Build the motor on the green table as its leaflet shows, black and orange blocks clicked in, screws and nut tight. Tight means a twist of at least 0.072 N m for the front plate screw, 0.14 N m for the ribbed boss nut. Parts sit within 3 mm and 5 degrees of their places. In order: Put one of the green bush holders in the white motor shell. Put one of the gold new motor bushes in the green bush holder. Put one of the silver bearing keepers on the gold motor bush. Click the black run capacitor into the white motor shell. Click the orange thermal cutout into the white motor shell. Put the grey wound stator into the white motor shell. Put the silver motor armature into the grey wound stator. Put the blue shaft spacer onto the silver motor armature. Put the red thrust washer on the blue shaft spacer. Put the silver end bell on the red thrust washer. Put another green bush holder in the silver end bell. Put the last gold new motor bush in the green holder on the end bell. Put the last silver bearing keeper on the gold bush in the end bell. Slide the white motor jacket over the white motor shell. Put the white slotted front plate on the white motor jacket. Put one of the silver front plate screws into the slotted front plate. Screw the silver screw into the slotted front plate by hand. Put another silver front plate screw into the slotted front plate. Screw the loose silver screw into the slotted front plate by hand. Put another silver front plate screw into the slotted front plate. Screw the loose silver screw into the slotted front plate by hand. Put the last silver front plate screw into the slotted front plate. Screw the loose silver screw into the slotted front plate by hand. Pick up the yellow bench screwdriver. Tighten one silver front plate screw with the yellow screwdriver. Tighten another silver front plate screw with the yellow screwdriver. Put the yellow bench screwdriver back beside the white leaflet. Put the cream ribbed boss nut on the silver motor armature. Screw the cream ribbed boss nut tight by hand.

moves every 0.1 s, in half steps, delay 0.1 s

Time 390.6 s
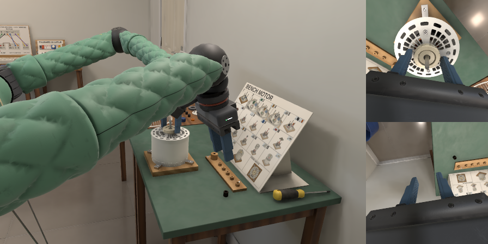C520 R529577405524596511460499592040e442536297 L493600498500600500415500553062e425528604

L497496503502386499500e502476487
L498498501500386500500
L497496500500382500500e504474483
L496498501500384500500
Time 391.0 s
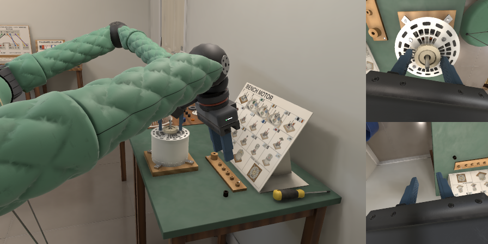C520 R529577405524596511460499592040e442536297 L493600498500600500403500474062e424523602

L497496500500384500500e501470480
L498498501500384500500
L498496501500384500500e501470480
L497498503500386500500
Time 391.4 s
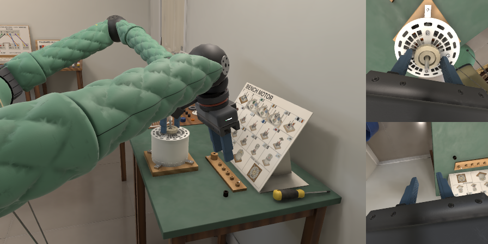C520 R529577405524596511460499592040e442536297 L493600498500600500455500411062e423515599

L497496503499386498500e502468477
L497498503500384500500
L498496501500384500500e503466473
L497498500500384500500
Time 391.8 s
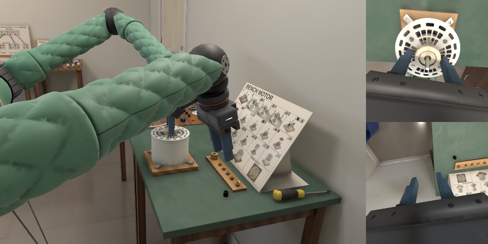C520 R529577405524596511460499592040e442536297 L493600499500600500534500406062e421507596

L497494500499384498500e499462469
L497496503499384498500
L497496503500382500500e500460463
L497498503500382500500
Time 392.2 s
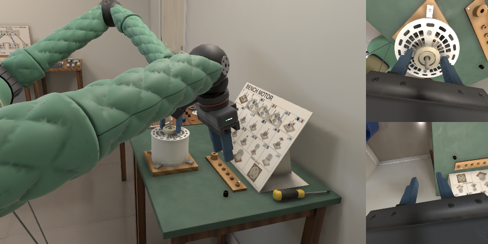C520 R529577405524596511460499592040e442536297 L493600498500600500592500462062e419498591

L498496501500384500500e502456456
L498498501500410500500
L498496501500454500500
hold
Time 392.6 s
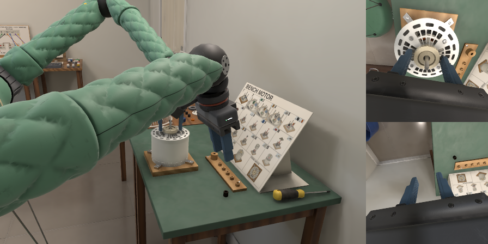C520 R529577405524596511460499592040e442536297 L494600498500600500597500523062e417490585

L497498503
L496498501500500500460
L496498501500500500460
L497496500500500500460
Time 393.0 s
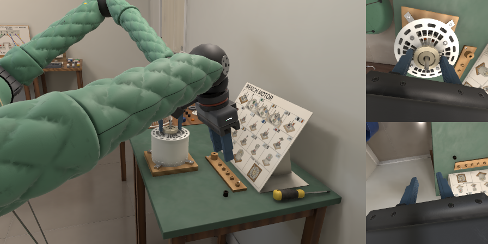C520 R529577405524596511460499592040e442536297 L493600499500600500597500523053e417490585

L498496501500500500490
L498496501500526500490
L498496501500570500490e519540518
L498496501499604498500
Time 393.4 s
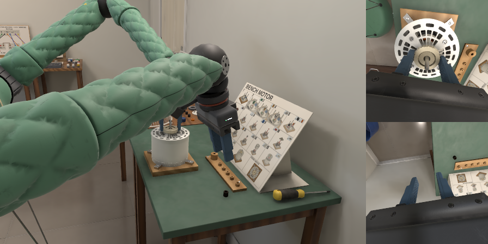C520 R529577405524596511460499592040e442536297 L493600499500600500600500501053e418493587

L497496500499614498500e522558528
L497496500500614500500
L497496500500616500500e523556523
L496496501500616500500e520556523
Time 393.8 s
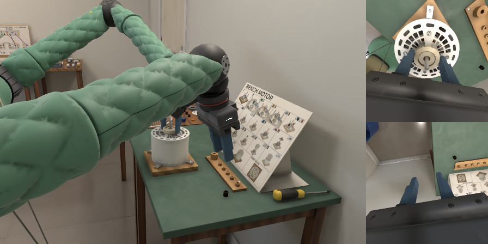C520 R529577405524596511460499592040e442536297 L494600498500600501569500428053e420503593

L496496501500616500500e519552518
L496496501498618501500e519554518
L494496502498616501500e517550514
L494496502500614500500
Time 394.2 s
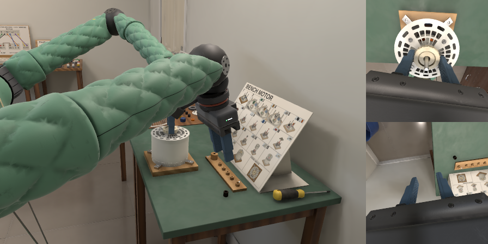C520 R529577405524596511460499592040e442536297 L494600498500600500492500400053e422512598

L494496502500614500500e518548511
L495496504501618502500e518544508
L495496504501616502500e517540504
L495496504501616502500
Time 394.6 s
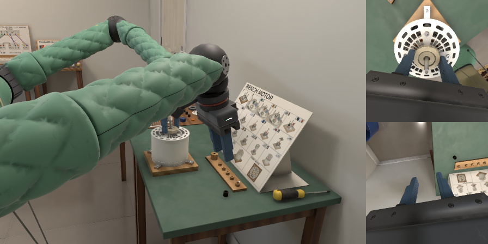C520 R529577405524596511460499592040e442536297 L494600498500600500422500437053e423519601

L497496505501618502500e515540505
L497496505500616500500
L497496505502616499500e514532501
L497496505502616499500
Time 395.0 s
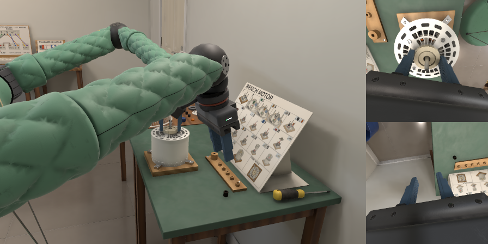C520 R529577405524596511460499592040e442536297 L493600498500600499401500517053e425527603

L497496505502614499500e511530501
L498496504502616499500
L498496504502618499500e513528497
L498496504500618500500
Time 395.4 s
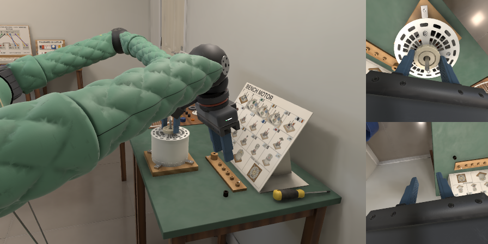C520 R529577405524596511460499592040e442536297 L493600498500600500445500584052e426532605

L498496504500618500500e511528498
L498496504500614500500
L498496504499614498500e508528501
L498496504499616498500
